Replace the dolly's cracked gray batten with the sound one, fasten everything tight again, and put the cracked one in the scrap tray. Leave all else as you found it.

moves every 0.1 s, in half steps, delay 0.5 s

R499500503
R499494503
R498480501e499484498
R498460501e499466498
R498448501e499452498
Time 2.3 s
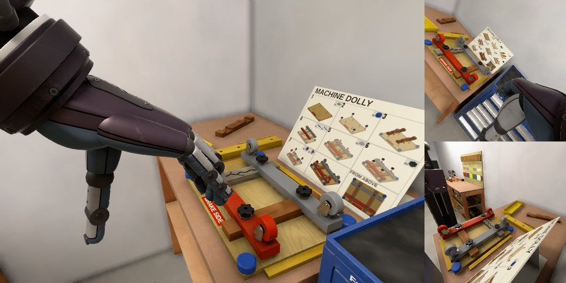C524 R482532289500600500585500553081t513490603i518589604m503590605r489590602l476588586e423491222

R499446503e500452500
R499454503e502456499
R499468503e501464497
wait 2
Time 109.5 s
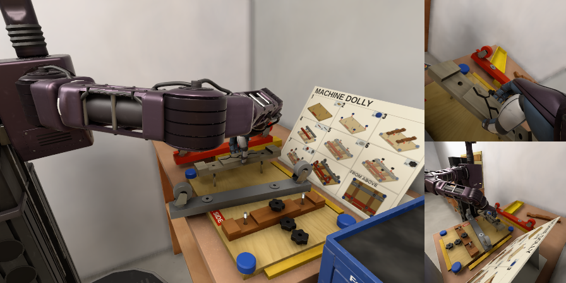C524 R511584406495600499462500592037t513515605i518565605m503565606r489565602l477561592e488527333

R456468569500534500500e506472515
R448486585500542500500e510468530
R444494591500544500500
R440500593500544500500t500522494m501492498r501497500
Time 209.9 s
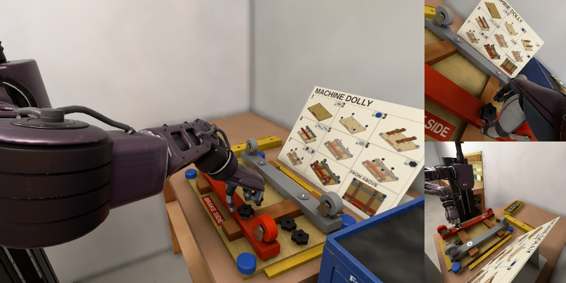C524 R509587356500600501597500525032t511508605i513569606m505537555r492534548l482534543e462523289

R531522475500494500500
R513544480
R504556488
R500550496
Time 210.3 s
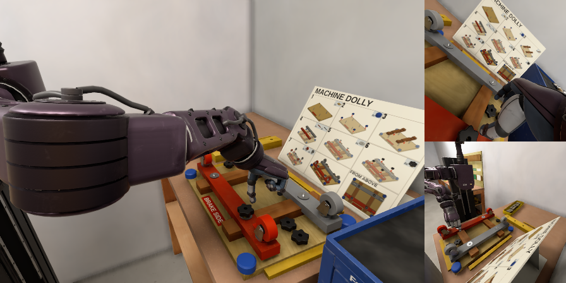C524 R524582357500600500595500532035t512506605i512572606m505536562r492534553l482532548e466520295

R498530501
hold
hold
hold
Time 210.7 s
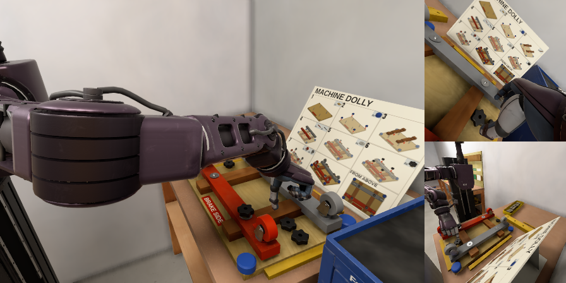C524 R532586354499600500593500536035t512506605i512572606m505536562r492534555l482533550e468522297

hold
R497512503
R498524505499500498500
R498532505
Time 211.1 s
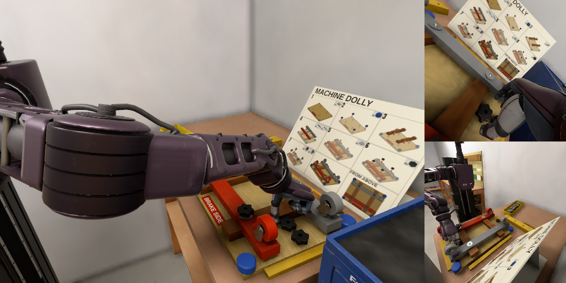C524 R533593353500600500593500536035t512506605i512572606m505536562r492534555l482533550e468525298

R497528503
R496518501
hold
hold
hold
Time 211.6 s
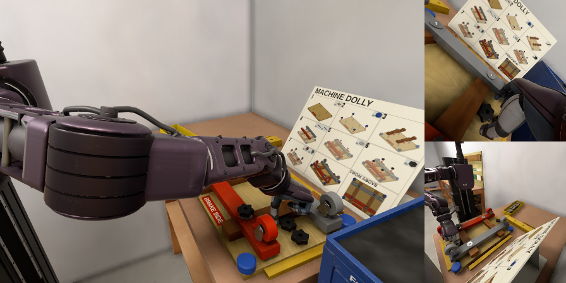C524 R532595353500600500593500536035t512506605i512572606m505536562r492534555l482533550e469526298

R498498501t500505500i500496500
hold
hold
Rt500504500i500495500
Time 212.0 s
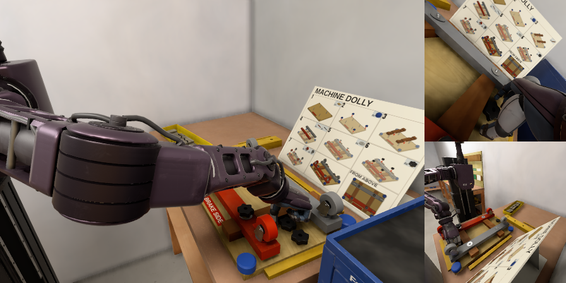C524 R532599354500600500593500536035t512506605i512572606m505536562r492534555l482533550e469528299

Rt500504500
Ri500495500
Rt500504500i500494500
Rt500504500i500494500
Rt500504500i500493500
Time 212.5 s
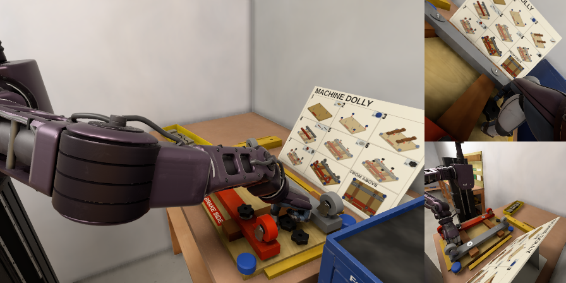C524 R532599354500600500593500536029t512511605i512568606m505536562r492534555l482533550e469528299

Ri501495499
Rt501509498i501491497m500500498r500500498l500500499
Rt502515497i502487496m500500497l500500498
R498488501500496500500r500500498
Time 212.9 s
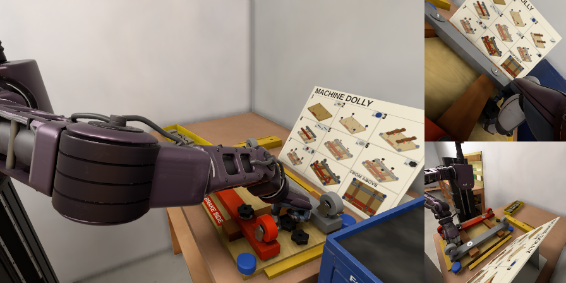C524 R532599354500600500593500536021t512515605i512562606m505536562r492534555l482533550e469528299

R498470501500492500500i502486497m500500497r500500498l501500498e498478494
R499444503500484500500t501514497r500500498l501501498
R497422503500478500500m500500497r500500498
R494420511500472500500r500500498l500500498
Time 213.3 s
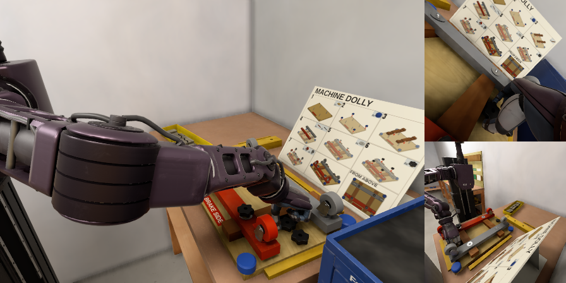C524 R532599353500600500593500536020t512515605i513559605m505536561r492534554l482533549e469528299

R489438522500474500500
R500464539500474500500m500500498r500500498l500500498
R520486555498474501500
R547498563500472500500m500500498r500501498
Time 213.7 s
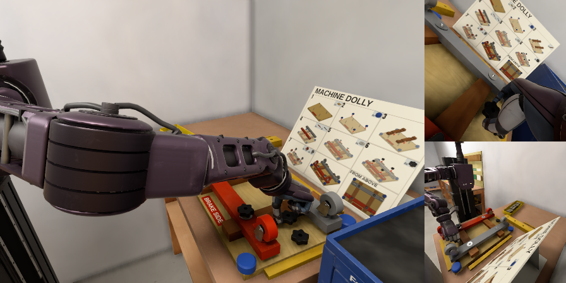C524 R533592354500600500591500542019t513516604i513559605m505536557r492534552l483533547e469525298

R568504563500472500500
R568510552500476500500
R548520535500480500500m500501499r500501499l500501499
R522522517499488498500
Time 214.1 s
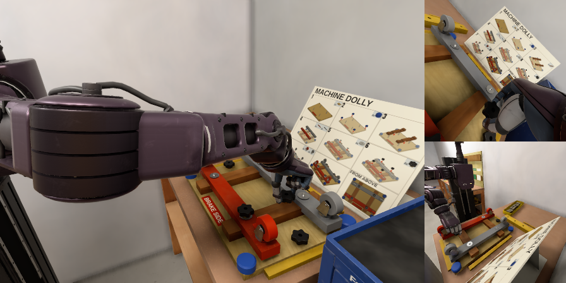C524 R532582358500600500582500557019t513516604i513559605m505536555r492534549l482533545e468520297

R507514506
hold
hold
hold
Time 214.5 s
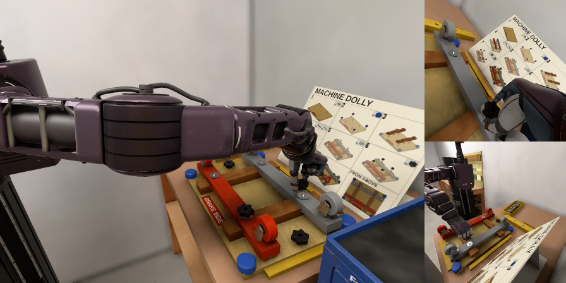C524 R544583369499600500571501570019t513516604i513559605m505536553r492535548l482534544e475524312

hold
hold
hold
R498502501
R498508501
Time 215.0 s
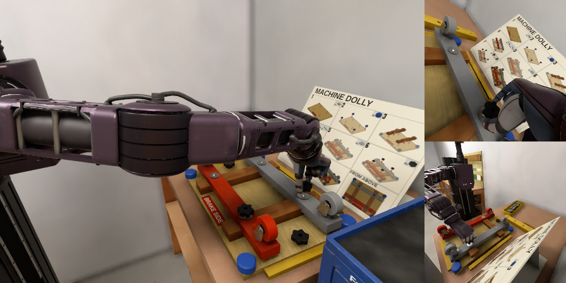C524 R546586370500600500568500573020t513516604i513559605m505537553r492536547l482534543e477528317

R498512501
R498510501
hold
R498502501500504500500
R498500501500530500500e502474499
R498500501500560500500
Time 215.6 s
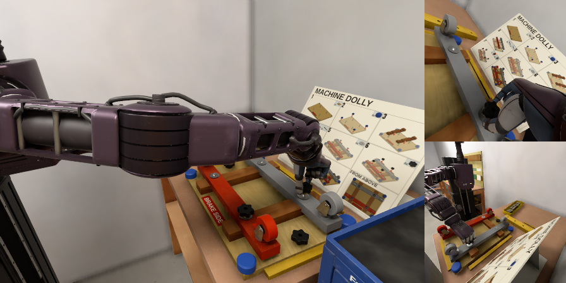C524 R546587370500600500568500573020t513516604i513559605m505537553r492536547l482534543e477528317

R497500499500580500500e503456507
R497500499500588500500
R499500498502584499500
R499498498501556497500
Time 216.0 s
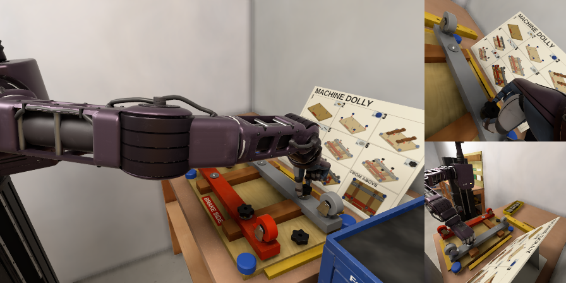C524 R546588370500600500570500572020t513516604i513559605m505537553r492536547l482534543e477529318

hold
hold
hold
Rt501509499i500491498
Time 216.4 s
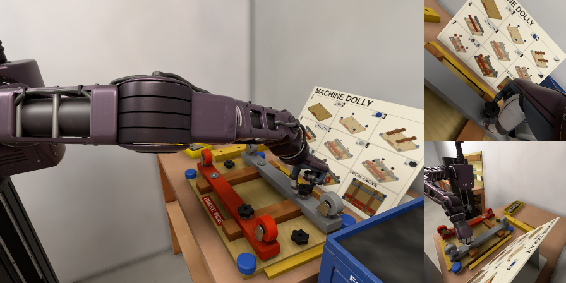C524 R546588370499600500596501529019t512516604i513559605m505537553r492536547l482534543e478522319

R498498501t500502500i500498500
R494498500t500499500i500502500
R488498498t500497500i501504500
R486498497t500494500i500507500m500500501r500500501l500500501
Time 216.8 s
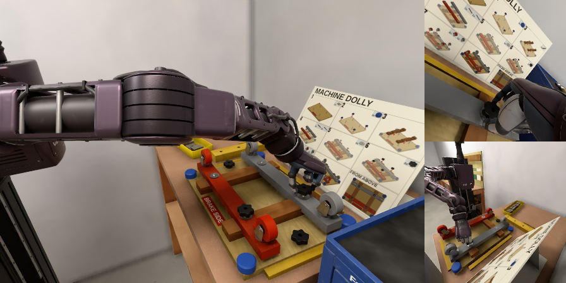C524 R547588370501600500599499512019t512516604i513559605m505537553r492536547l482534543e478521322

R487498499t500489500i500514499m500499505l500500502
R486498501i499514499m500499506r500498505l500499502
R487498501i499508499m500499506r500499504l500499505
R492502501i499500500m500500505
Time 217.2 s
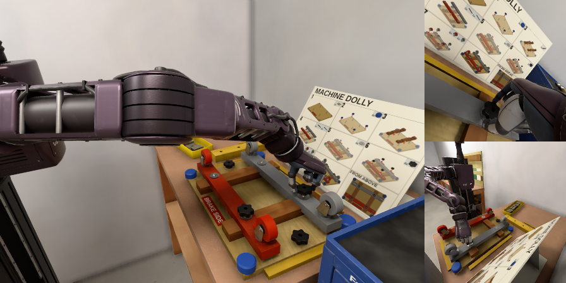C524 R546588370501600500599499512022t512515604i513562606m505537553r492536547l482534543e478520321

R494504496r500500502l500499503
R477504468l501499502
R453502448i500499500r500500502
R431500472
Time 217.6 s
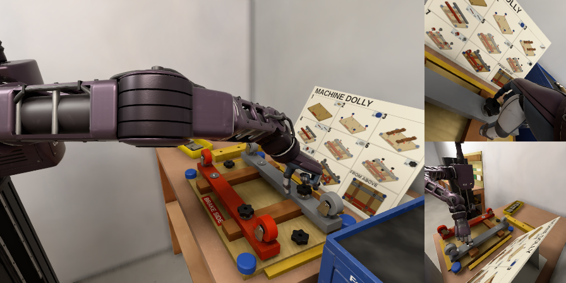C524 R544588369501600500599499512039t512505605i513577605m505536558r492534551l482534545e478520320

R425498523i500496501r500500502
R468498571
R520500582i501499500
R562500538499500503500i501502500
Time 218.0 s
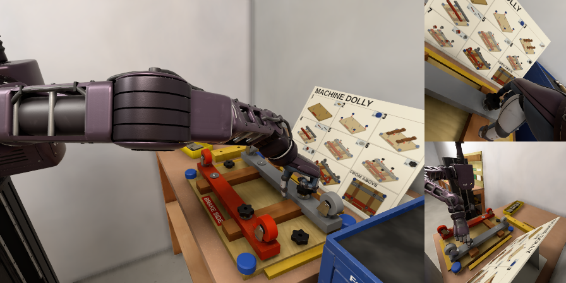C524 R542589366501600500599499512041t512504604i512577605m505536562r492534553l482532549e477520317

R571502478
R533500431i500504500
R480500418i498504499e476492430
R435498461e478486440
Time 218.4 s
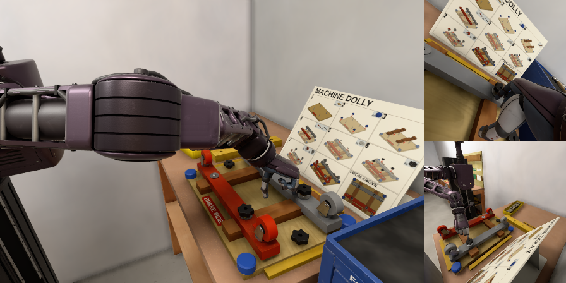C524 R532589370501600500599499512037t512503604i512570606m505536562r492534555l483532550e475519312

R426498521i498494500e493490481
R468498571i499497500e512496536
R521500580i501498500
R562502538
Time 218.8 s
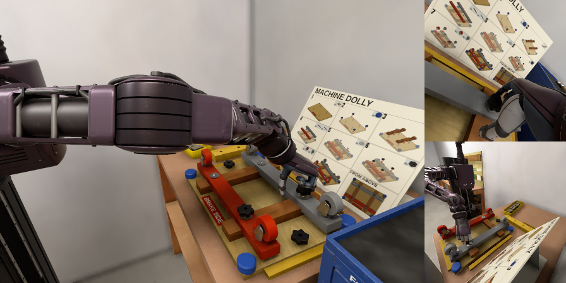C524 R542589367500600500599500513042t512504604i514580605m505536562r492534556l483532550e477521317

R571504478i501507500
R531500432i500506500
R482500417i498506500
R438498462
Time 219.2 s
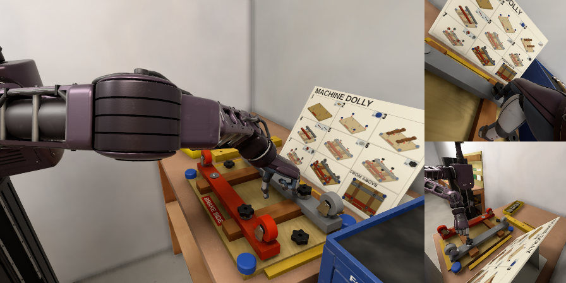C524 R532589370500600500599500512037t512504604i511570605m505536562r492534556l483532550e475520312

R427498523i499495501e494490485
R468498571i499496500
R519500581i501496500
R562502538i502501500
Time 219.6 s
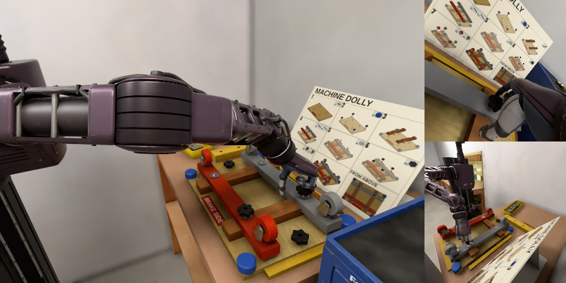C524 R541589367500600500599500513042t512504604i514580605m505536562r492534556l483532550e477521317

R572502480i502506500
R531500432i500506500
R480500418i499505500
R437500461e478486440
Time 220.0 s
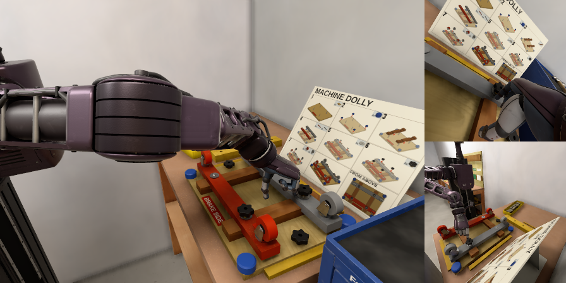C524 R532589368500600500599500512039t512504604i511573605m505536562r492534556l483532550e475520312

R427498523i498494501
R468498571i498495500
R519500581
R562502538i501500500
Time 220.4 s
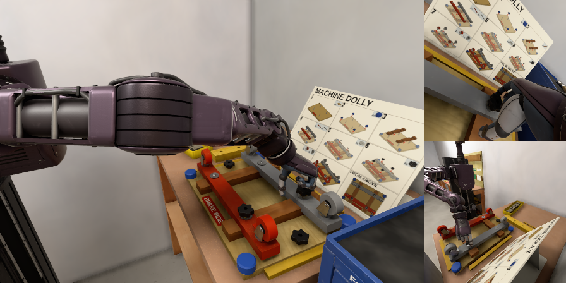C524 R541590367500600500599500513042t512504604i515581605m505536562r492534556l483532550e477522317

R578502486i501506500
R556502463i500506500
R529500469i498507499
hold
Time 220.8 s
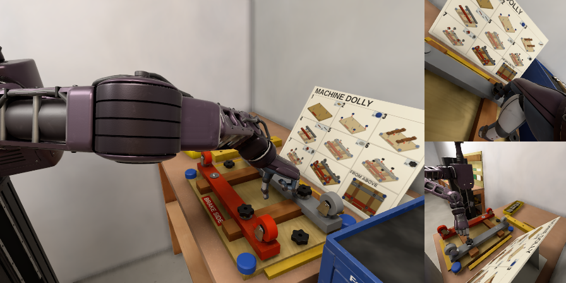C524 R532589370500600500599500512037t512503604i511570606m505536562r492534556l483532550e475520312

Ri499500500
Ri500499500
hold
hold
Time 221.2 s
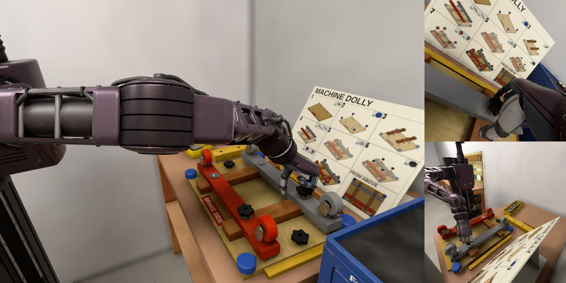C524 R543590371499600500599501513039t512504604i514574606m505536562r492534556l483532550e478522319

hold
R476498471
R450498449e477484432
R428498471
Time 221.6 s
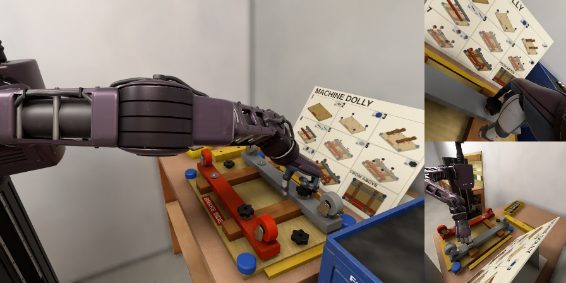C524 R544590369500600500599500512040t512504604i512575605m505536562r492534556l483532550e478522319

R425498523i500495501
R468498571
R518500583i502497501
R561500540
